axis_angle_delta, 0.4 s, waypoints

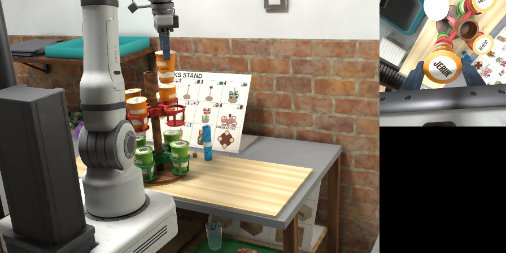R 481 121 432, 0 3 -100, 74 67 2, 64. Camera -749 -794 714, 78 54 -32, 54 -84 -8

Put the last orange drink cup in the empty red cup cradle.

position: 1.5 -1.1 -7.8; rotation: 0.02 0.01 -1.00 3.1; gripper: 6.1
